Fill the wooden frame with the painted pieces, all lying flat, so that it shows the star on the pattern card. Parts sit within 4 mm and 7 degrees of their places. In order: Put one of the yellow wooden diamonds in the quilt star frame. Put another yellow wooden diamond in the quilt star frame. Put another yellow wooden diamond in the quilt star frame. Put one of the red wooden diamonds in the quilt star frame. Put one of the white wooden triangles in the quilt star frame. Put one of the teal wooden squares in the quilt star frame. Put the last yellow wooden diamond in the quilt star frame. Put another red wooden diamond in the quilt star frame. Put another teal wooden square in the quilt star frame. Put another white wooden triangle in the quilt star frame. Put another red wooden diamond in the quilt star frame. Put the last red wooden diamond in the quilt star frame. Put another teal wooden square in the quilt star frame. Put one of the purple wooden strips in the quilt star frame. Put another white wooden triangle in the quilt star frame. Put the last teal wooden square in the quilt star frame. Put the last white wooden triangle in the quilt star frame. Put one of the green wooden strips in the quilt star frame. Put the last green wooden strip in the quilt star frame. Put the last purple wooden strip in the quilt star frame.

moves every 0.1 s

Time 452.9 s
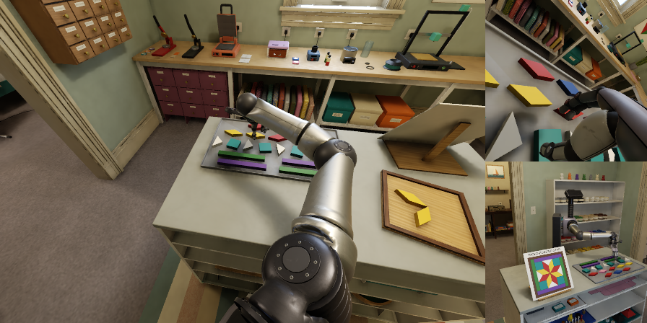C547 R513618402500600499563501578046t513510605i519568606m505568606r492533555e550578328 E450547

R435501545501450500500
R440503542501453500500
R448506536501458500500
R460509528502467501500
R472510520502475501500
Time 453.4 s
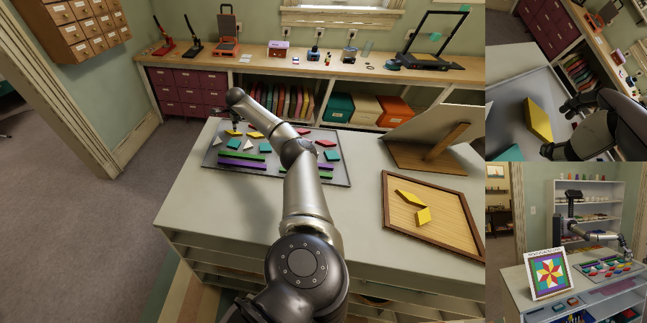C547 R487621420500600499498501600046t513510605i519568606m505568606r492533555e532583334 E450547

R485507511
R494503505501494500500
hold
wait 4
R501498499
hold
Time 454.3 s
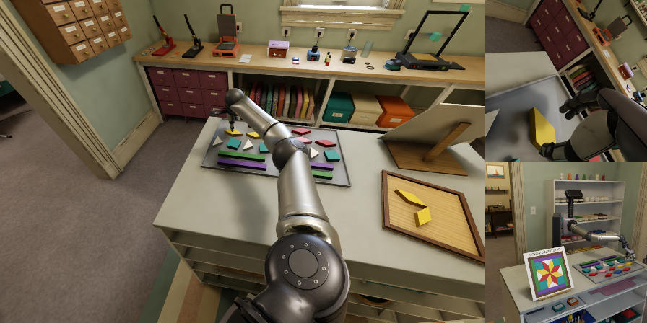C547 R484623422500600500490500599046t513510605i519568606m505568606r492533555e527583335 E450547

R501498498
hold
hold
R500499499
hold
R500502499
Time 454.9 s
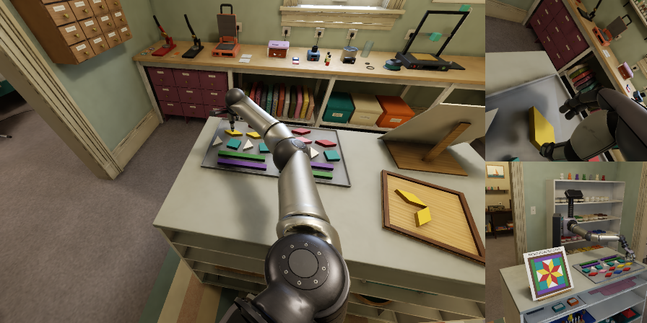C547 R485623422500600500490500599046t513510605i519568606m505568606r492533555e527583335 E450547

R500509499
R500516499500499500500
R500521499
R500520499t500502500i500499500m500499500
R500516499t500507499i500497499m500496499r500500499
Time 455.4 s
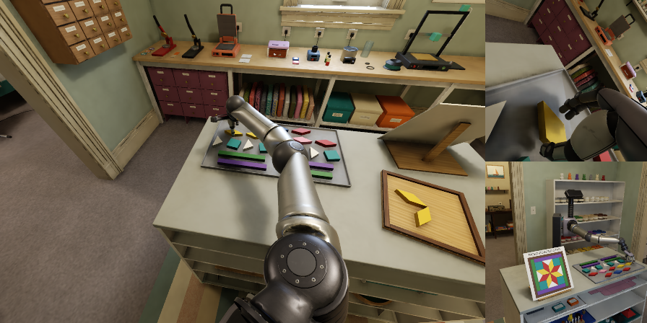C547 R485630422500600500489500599044t513511605i519568606m505568606r492533555e527585334 E450547

R500511499t500505500i500495500m500495500r500500501
Rt500505500i501495500m500495500
Rt500504500i501495500m500495500r500500501
Ri500494500m500495500
Rt500501500i500494500m500495500
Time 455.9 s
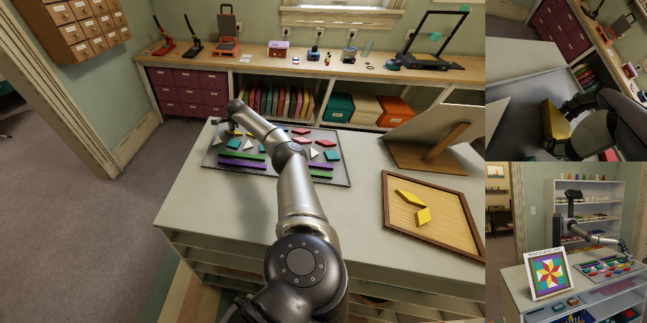C547 R485632422500600500489500599033t513517605i520561606m505562605r492533556e526586334 E450547

Rt500503500i500499500m500499500
Rt500510498i499497499m500498499r500500498
Rt501516497i499495499m500496498
R500493498m500494498r500500497
R500481498t501515497i499492498m500492498
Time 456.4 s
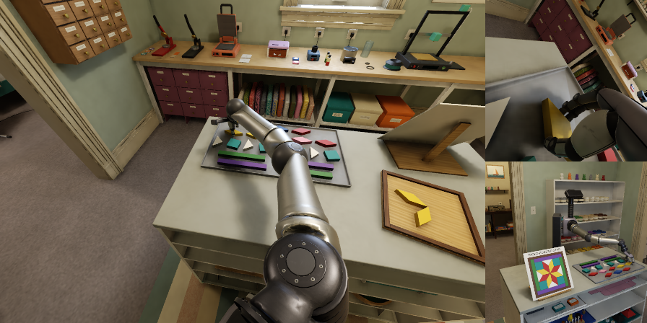C547 R485632422500600500489500599030t513518604i520561606m505561605r492533553e527586334 E450547

R508473494500505500500i499491498r500500498
R523471486500513500500r500500498
R543477477500522500500r500500498
R558484469500530500500
R566491464500534500500r500500498
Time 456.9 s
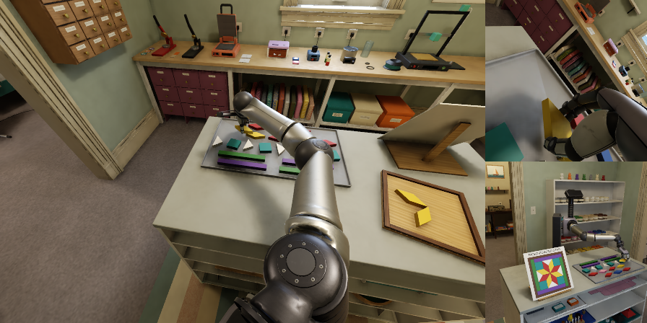C547 R499622415500600500516500599030t513518605i520560605m505560605r492533551e540581332 E450547

R569496462500535500500
R570498461500534500500
R570499462500533500500r500501498
R571499462499533500500
R571499462499532500500
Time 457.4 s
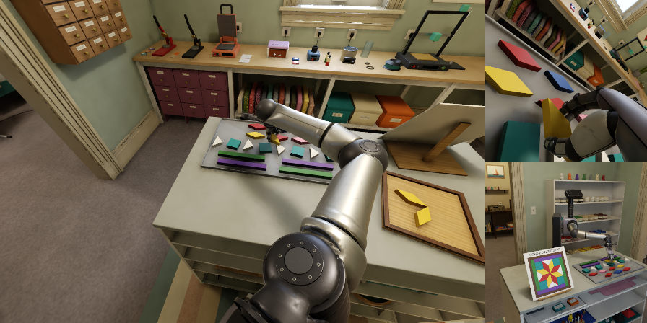C547 R526621401500600501557499582030t513518605i520560605m505560605r492534548e561572322 E450547

R570499462499531500500e530476471
R570499462499530500500r500501499
R570499462499529500500
R569499462500528500500
R569499462500527500500
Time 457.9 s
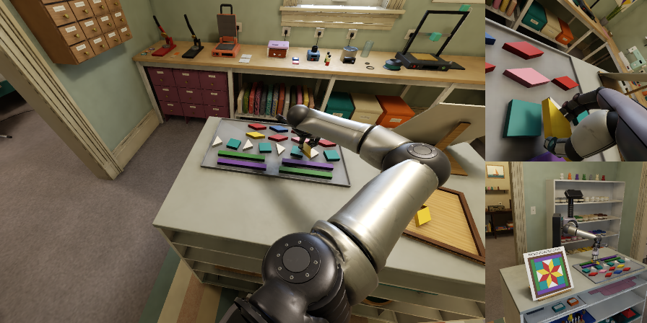C547 R560621384500600501589500546030t513518605i520560605m505560605r492535547e574563308 E450547

R569499462500526500500e517483468
R569499463499525500500e514484470
R569499463499524500500
R569499463499523500500
R569499463500523499500
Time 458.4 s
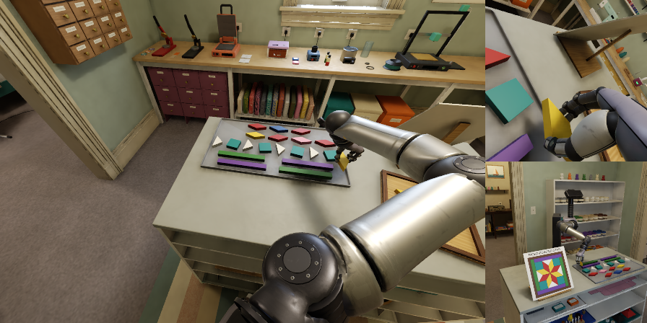C547 R591622368499600500599501510030t513518605i520560605m505560605r492535547e580557294 E450547

R569499463500522499500
R569499463500520499500e506496480
R569499463500519500500
R569499462500518500500
R568499463500518500500
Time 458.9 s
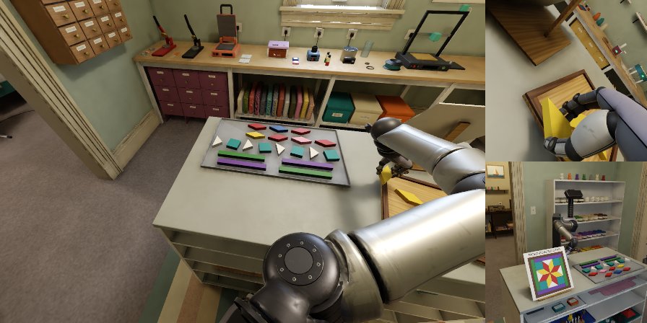C547 R621622352499600500598501481030t513518605i520560605m505560605r492535547e584556285 E450547

R568499463500517499500
R565500465500515499500
R559501468500513499500
R549503473499510499500
R537504479499508499500
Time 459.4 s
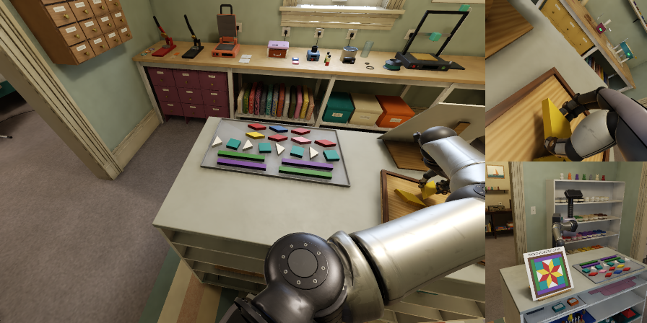C547 R646622340499600500592501462030t513518605i520560605m505560605r492535547e585561284 E450547

R524504486
hold
hold
hold
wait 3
R497499500t502515496i500492498r499501500
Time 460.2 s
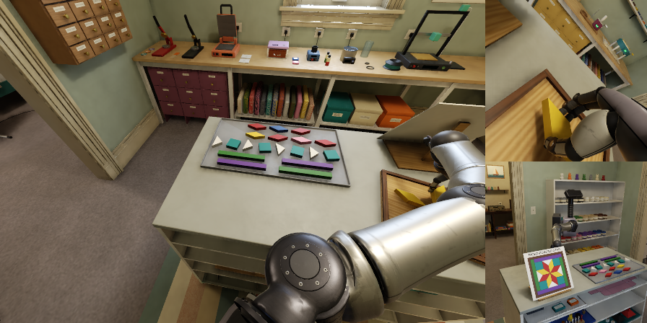C547 R652624336500600500591500458030t513518605i520560605m505560605r492535547e585564286 E450547

hold
R497499500
hold
hold
R498503500500501500500
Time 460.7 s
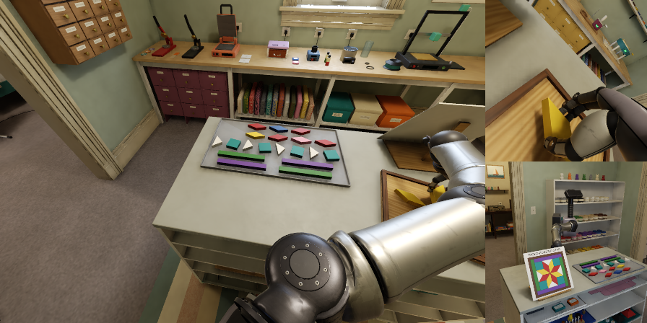C547 R652624336500600500591500458030t513518604i521560605m506560605r491536547e585564286 E450547

R498507499
R498512499
R498514500
R498513500
R497511501
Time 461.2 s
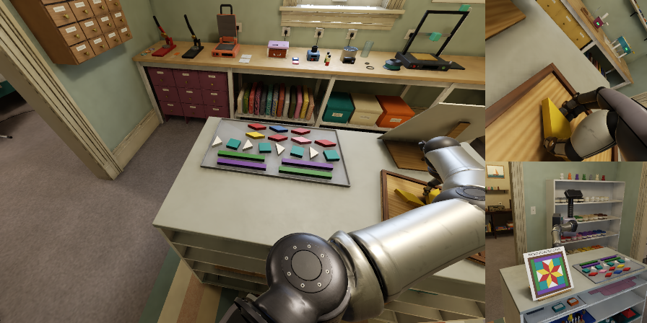C547 R652629336500600500591500458030t513518604i521560605m506560605r491536547e585566287 E450547

R497507501
R497504500t501511498i499495499m499494498
Rt500504500i500498500m500498500
Rt500499500i500501500m500501500
Rt500498500i500502500m500502500
Rt500498500i500502500m500503500
Rm500502500
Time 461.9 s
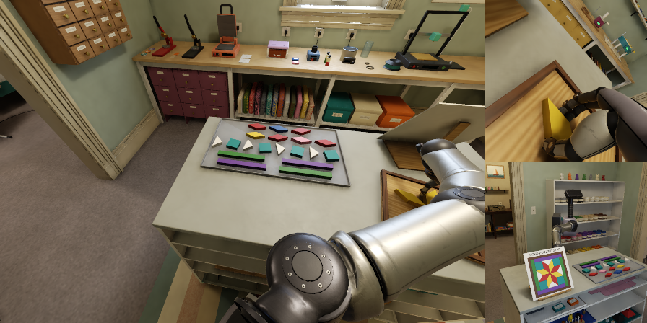C547 R651631336500600500591500458034t513516605i521562605m505562605r491536547e585567287 E450547

R498499500i500501500
Rr500499503
Rr501498505
Rr501498506
Ri499500500r500499505
Rt499500500r500499504
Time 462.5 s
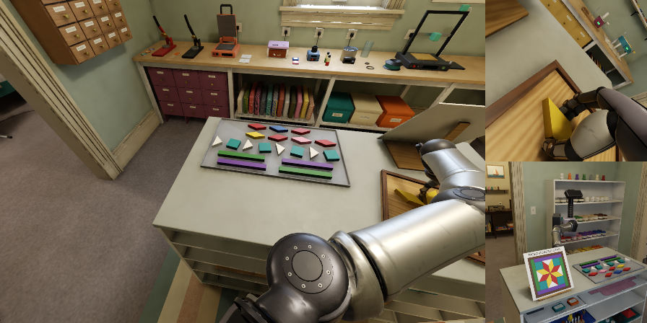C547 R651631337500600500591500458036t513515605i520563605m505564606r492534553e585567287 E450547

Rt499497500i499504500m500503500
R498496500i500504500
R498492500t500497500m500503500
R497483501t500497500i500503500m500503500
R494475505501497500500i500502500
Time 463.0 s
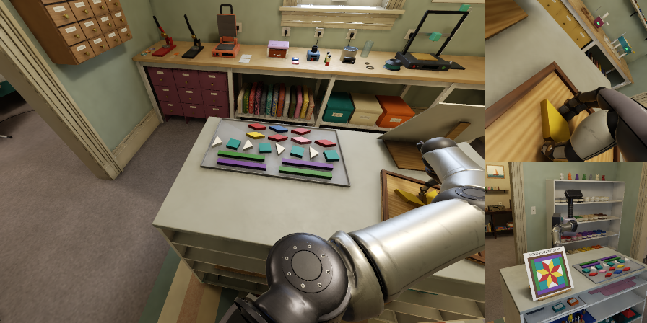C547 R651629337500600500591500458043t512512605i520567605m505567606r492533555e585566287 E450547

R483472516501491500500
R470473530500483500500
R457479544500475500500
R450485553500470500500
R446492556500468500500
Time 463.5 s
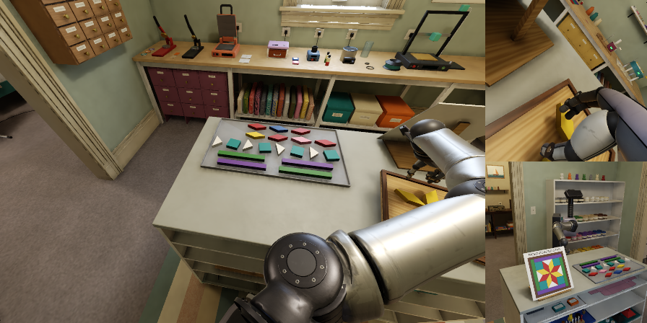C547 R639619350500600500598500483046t512510605i520568605m505568606r492533555e584559286 E450547

R445496557500468500500e494495515
R444498558500468500500
R444499558500467500500
R444499558501467500500
R445499557501467500500
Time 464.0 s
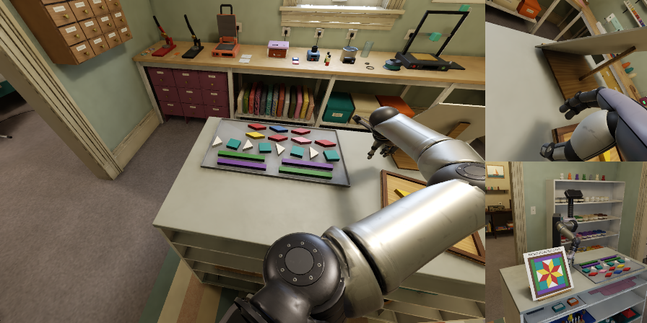C547 R618618372500600499597500526046t512510605i520568605m505568606r492533555e581559293 E450547

R445500557501468500500
R446501557500468500500
R449503554500470500500
R455506547500473500500
R464509536501479500500
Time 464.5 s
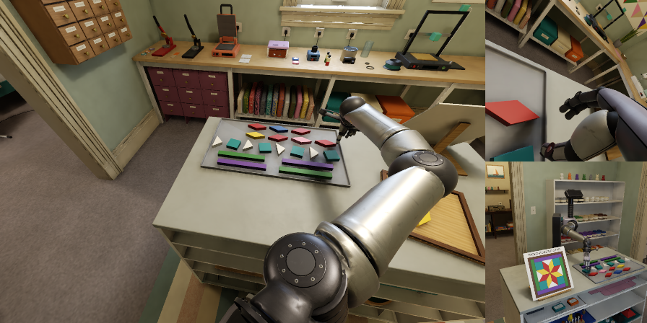C547 R595619397500600499574501567046t512510605i520568605m505568606r492533555e575565306 E450547

R474510526501485500500
R485507514501492500500
hold
R498501501
hold
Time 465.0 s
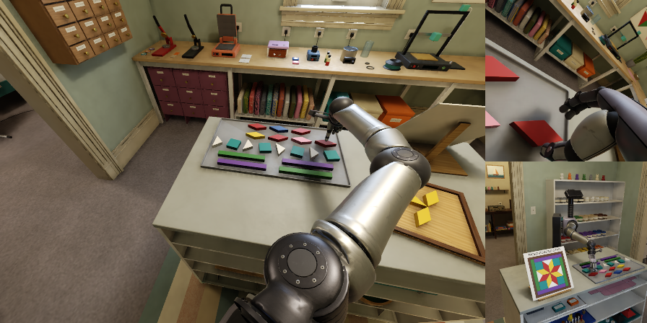C547 R586623406500600500561500579046t512510605i520568605m505568606r492533555e572568311 E450547

hold
R499505499
R499512498
R499518498500499500500
R499521498t500503500i500497500m500497500
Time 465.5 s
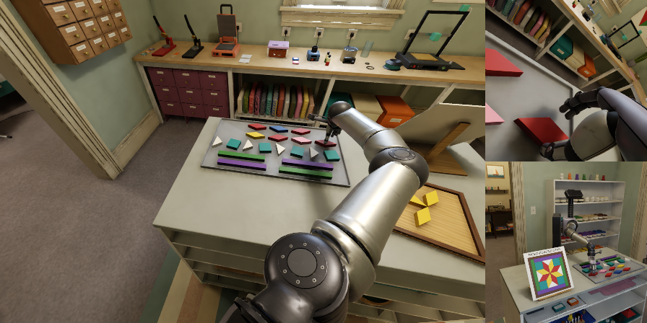C547 R586627405500600500561500579046t512510605i520568605m505568606r492533555e572569311 E450547

R499518499t500505500i500498500
R499514499t500503500i500497500m500497500
Rt500505500i500495500m500494500
R499503499t500505500i500495500
Ri500495500m500494500
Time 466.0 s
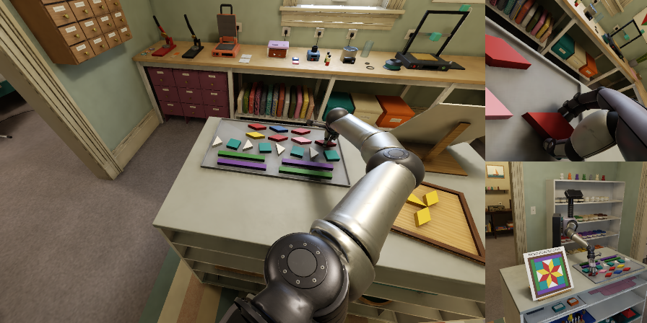C547 R586632405500600500560500580033t513516605i520562605m505562606r492533555e571570312 E450547

Rt500505500i500495500m500494500
Rt500499500i500497500m500499500
Rt500506499m500497499
Rt501512497i499496499m500495498r500500498
R499497499t501517496i499494498m500493497
R499487499r500500497
R502476497500502500500i500492498m499492497e502491496
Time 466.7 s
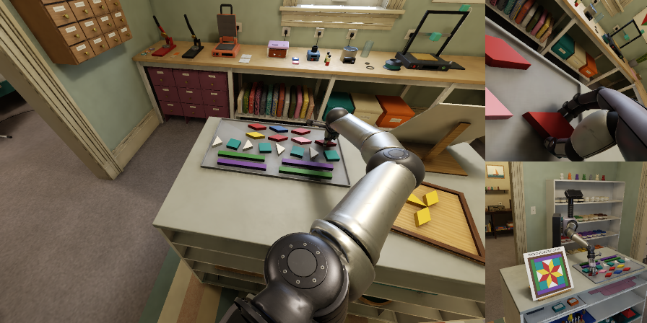C547 R586631405500600500560500580030t513518604i520560605m506560605r492533553e571570312 E450547

R513472484500510500500r500500498e509488486
R526475467500519500500r500500498e515482477
R540482451500528500500
R548489441500534500500r500500498
R552494437500537500500
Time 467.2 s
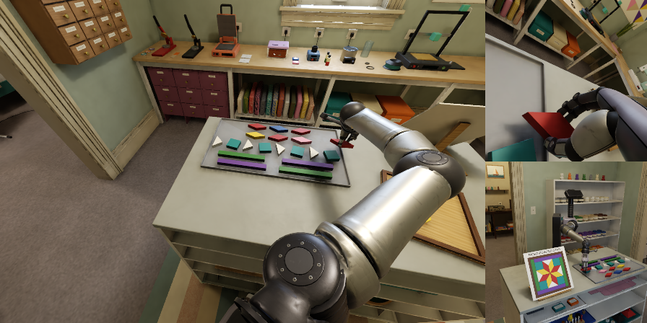C547 R599622391500600500581500559030t513518604i520560605m505560605r492533550e578563302 E450547

R553497436500538500500m500492498r500501498
R553499436499538500500
R552500436499538500500e507490477
R552500436499538500500
R552499436499538500500t501515497r500501499
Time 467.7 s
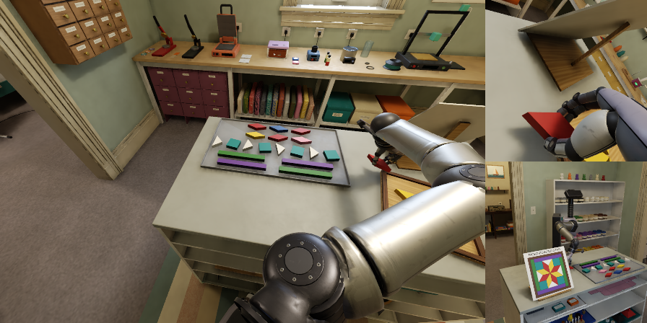C547 R622622364500600500600500506030t512518604i520560605m505560605r492534548e582558290 E450547

R549500440500536500500
R544502446500532500500
R535504456500526500500
R526505467499519499500
R514503481499511499500
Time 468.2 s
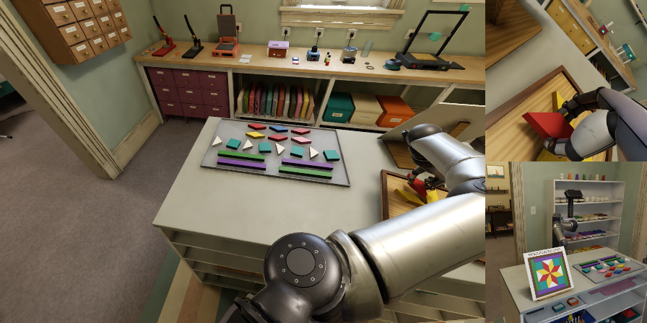C547 R641623342499600501592501462030t512518605i520560605m505560605r492535548e584559285 E450547

hold
R500499498
hold
R499499500500500500500
hold
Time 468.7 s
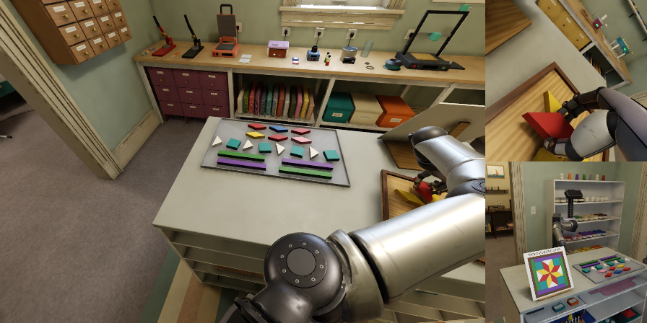C547 R643623340500600500591500458030t512518605i520560605m505560605r492535548e584560285 E450547

hold
R498502500
R498506501500501500500
R498510501
R499511500
R499507498
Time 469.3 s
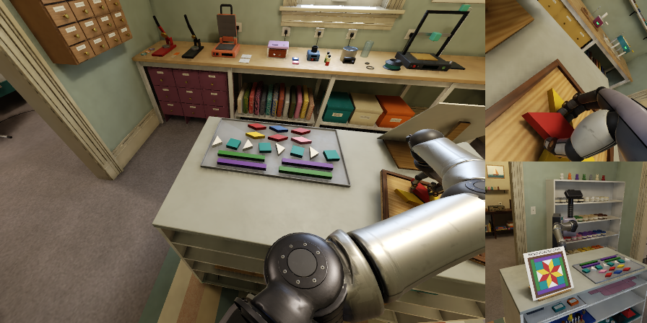C547 R643627341500600500590500457030t512518605i520560605m505560605r492535548e584561286 E450547

R499503496
R499500495
R499499495t501512497i499494499m500494498r500501499
Rt500504500i500498500m500498500r500501500
Rt500499500i500501500m500501500r500499500
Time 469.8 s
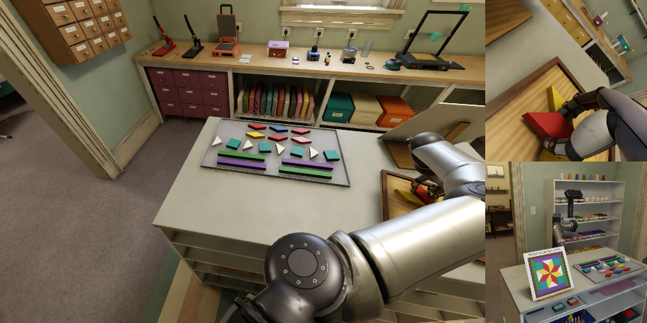C547 R643628339500600500590500457031t512517605i520560605m506560605r492536547e585561285 E450547

Rt500498500i500502500m500502500r500499501
R499499499t500498500i500503500m500503500
hold
Ri500501500
hold
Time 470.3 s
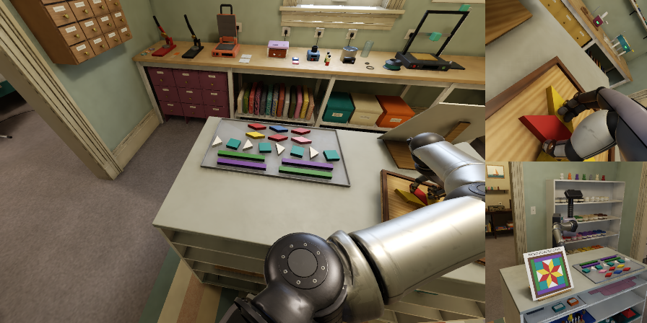C547 R643628339500600500590500457036t512514605i520563605m506563606r492535548e585561285 E450547

R498499500
hold
Rm500501500
hold
Rt500497500i500503500m500504500r500500501
R498496500r500499504
R497492500i500504500r500499505
R491485503500498500500t500492500i500508500m500508500r500499505
R482480507500496500500
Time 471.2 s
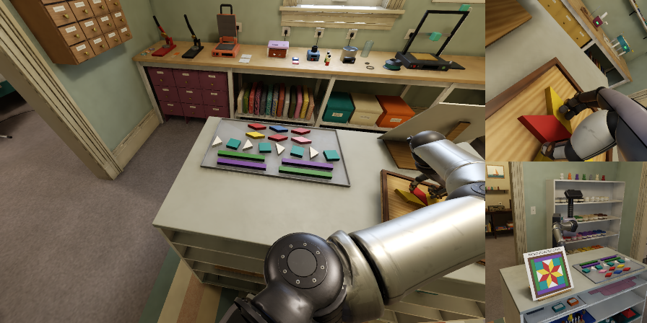C547 R642626339500600500590500457043t512512605i520567605m506567606r492534552e585560284 E450547

R466479514500493500500m500505500r500500502
R450481520500489500500r500500502
R436486526500485500500e495480497
R428490529500483500500
R425495531500481500500
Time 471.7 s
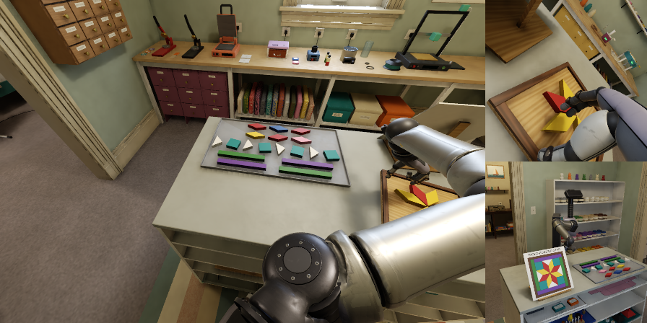C547 R621619348500600500596500473056t512505605i520573605m506573606r492534556e583552282 E450547

R424498531500479500500
R424499531500478500500
R423499531500477500500
R423499532500476501500e493502523
R423500532500474501500
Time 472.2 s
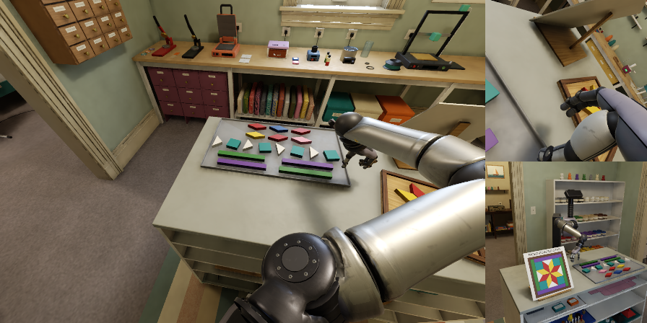C547 R589618361501600500600499506056t512505605i520573605m506573606r492534556e581551288 E450547

R424500531500473501500
R424500531500472500500
R424499531500471500500
R424499531500470500500e485514534
R424499531500468500500e483516534
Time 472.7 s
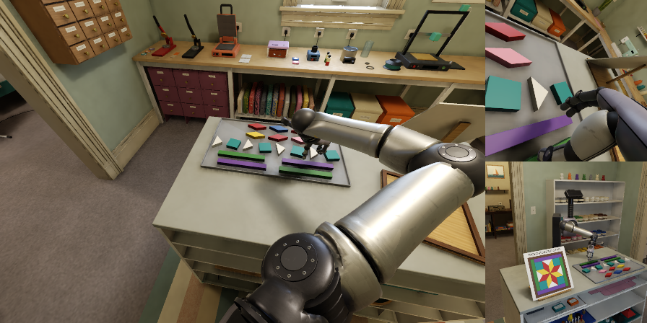C547 R556618375500600500588500547056t512505605i520573605m506573606r492534556e576556302 E450547

R424500531500467500500e481518534
R423500531501466501500
R424499531501466501500
R424499531501464501500
R424499531500463500500
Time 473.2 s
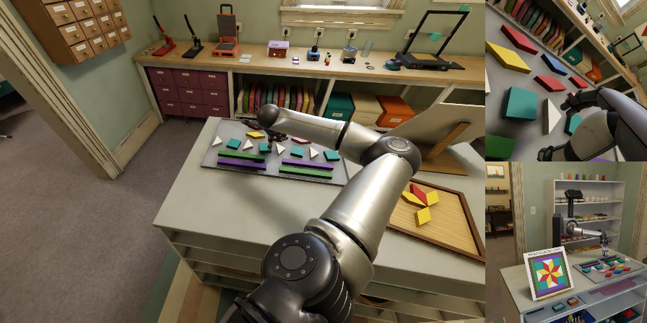C547 R524618388500600500554500584056t512505605i520573605m506573606r492534556e567566316 E450547

R424499531500461500500
R425499531501460500500
R425500531501459501500
R426501530501459501500
R430504528501460500500
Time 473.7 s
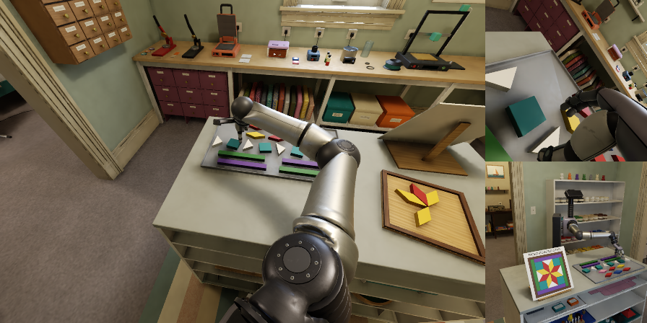C547 R491618401500600499498501600056t512505605i520573605m506573606r492534556e550578329 E450547

R438506525501464500500
R452509520501471500500
R466510514501479501500
R481508507501488501500
hold
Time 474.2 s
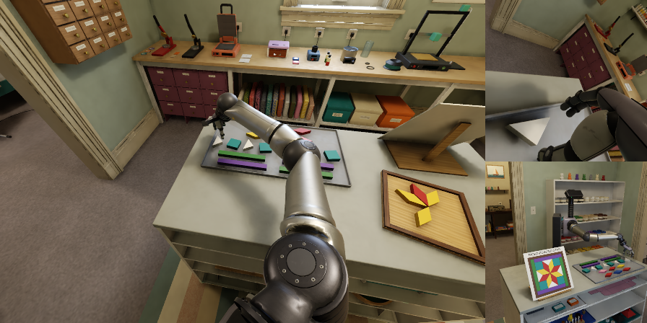C547 R471622409500600499458501591056t512505605i520573605m506573606r492534556e533583334 E450547

hold
hold
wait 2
R501499499
R502499499
hold
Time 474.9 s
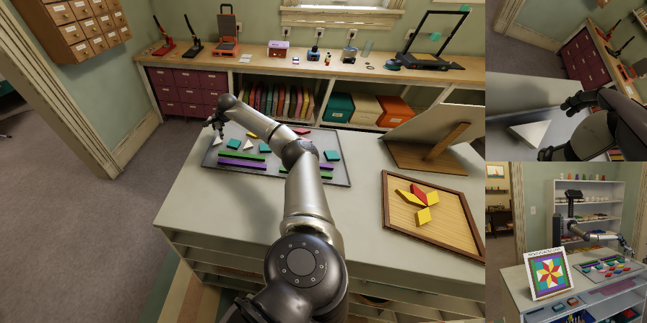C547 R471623410500600500457500590056t512505605i520573605m506573606r492534556e533583334 E450547

hold
hold
R500505498
R500512498
R500518498
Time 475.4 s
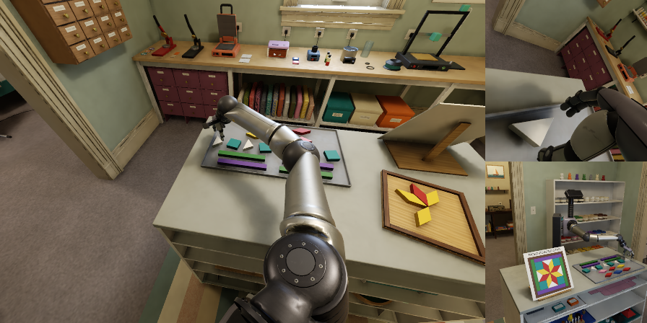C547 R471625409500600500457500590056t512505605i520573605m506573606r492534556e533584334 E450547

R500520498t501503500i500497500m500496500
R500518498t501504500
R500513498t500508500i500493500m500493500
R500508499t500511500i500488500m500489500
Rt500510500i500493500m500495500
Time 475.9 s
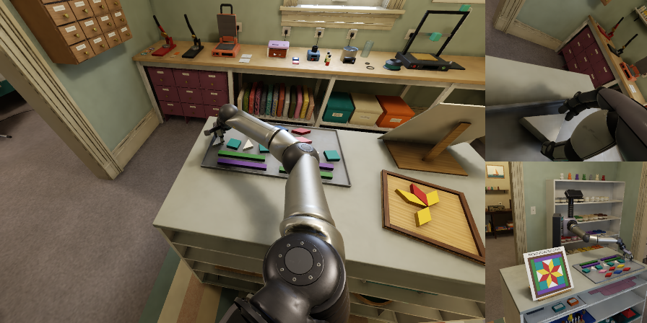C547 R471632409500600500457500590038t512513605i521564605m506564606r492534556e533586333 E450547

Rt500503500i499495500m500494500
Ri499499499m500499499
Rt501506499i499496500m500497499r500500498
R499497499t501508498i499495499
R500487498t501510498i499494499m500497499r500500497
R503476498500502500500i499493499m500496500
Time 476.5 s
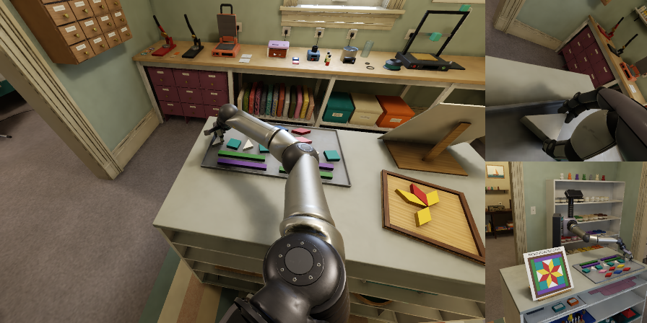C547 R471631409500600500457500590035t513515604i520564605m505561605r492534554e533585333 E450547

R518470495500510500500r500500498
R538472491500521500500i499492499m500498500r500500498
R558480486500531500500
R571488483500537500500t500508499r500500498
R577495482500538500500
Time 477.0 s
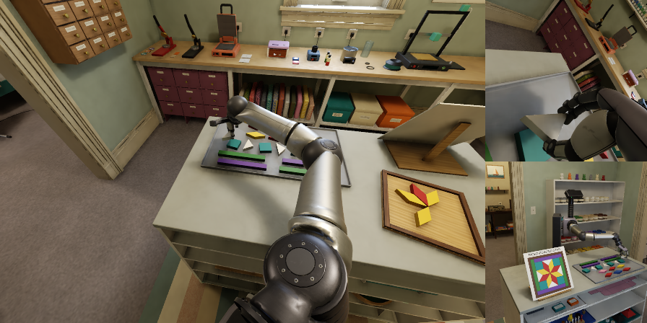C547 R488621406500600500487500599033t512515604i520563605m505559605r492534551e546579330 E450547

R579498482500537499500r500500498
R579498481500535499500
R579499480500533499500
R579499479500531500500r500501498
R578499479499529500500e531478470
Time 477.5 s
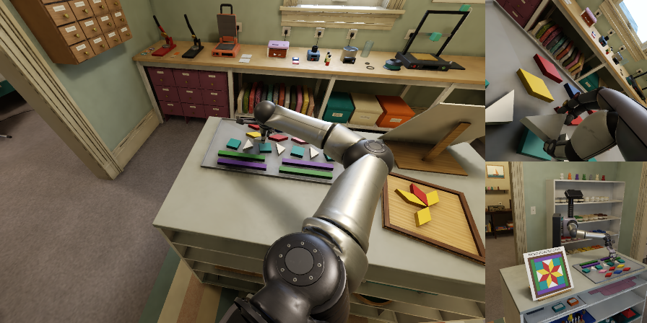C547 R522621398500600501538499592033t512515604i520563605m505559605r492534548e564571319 E450547

R578499478499527500500e527476470
R577499477499525500500e524476469
R577499475500523500500t502508499r500501500
R576498473500522500500
R576499472500521499500
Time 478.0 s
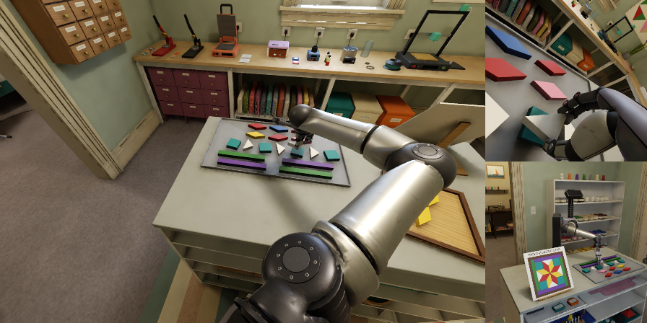C547 R553621390500600500567500574033t512515604i520563605m505559605r492535547e575561305 E450547

R575499471499519499500
R574499469499518499500e514487467
R573499468500517500500e512488468
R573499466500516500500e510489470
R572499465500514500500
